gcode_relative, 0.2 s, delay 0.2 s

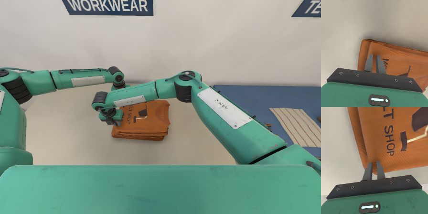R 434 257 107, 0 -1 -100, 1 -100 1, 14. L 623 247 110, 0 0 -100, 1 -100 0, 11. Base. Head 0 53. Camera 131 3 680, 60 0 -80, 0 -100 0

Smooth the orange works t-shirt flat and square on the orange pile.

T1 G91 G1 X-0.1 Y0.1 Z-9.8 A-0.1 B0.1 C0.0 S10.5
T2 G91 G1 X-0.1 Y-0.1 Z-9.6
